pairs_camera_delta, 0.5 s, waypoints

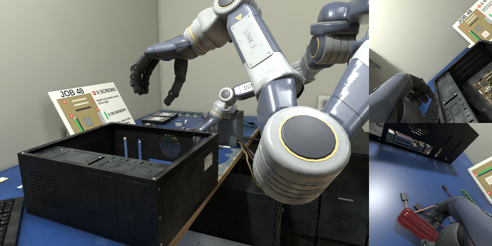R 86 106 1219, 2 97 22, -93 10 -35, 22, tips 16 29 124, 23 68 125, 5 65 124, -10 43 56, -22 42 51. L -61 -64 630, -32 90 28, 85 41 -34, 47, tips 15 -16 124, 21 -78 125, 4 -77 126, -13 -78 122, -28 -80 109. Base. Camera 411, -2 -97 -24

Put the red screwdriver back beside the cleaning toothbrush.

R: position x=+0 y=+2 z=-1 grip=-15 thumb thumb_x=+1 thumb_y=+17 thumb_z=-6 index index_x=-1 index_y=-11 index_z=-3 middle middle_x=+0 middle_y=-8 middle_z=-3 ring ring_x=+0 ring_y=+0 ring_z=+0 little little_x=+1 little_y=-1 little_z=+1 | L: position x=+0 y=+0 z=+0 grip=+1 thumb thumb_x=+0 thumb_y=+0 thumb_z=+0 index index_x=+0 index_y=-1 index_z=+0 middle middle_x=+0 middle_y=+0 middle_z=+0 ring ring_x=+0 ring_y=+1 ring_z=+0 little little_x=+0 little_y=+0 little_z=+0 | base forward=+0 left=+0 turn_left=+0.0
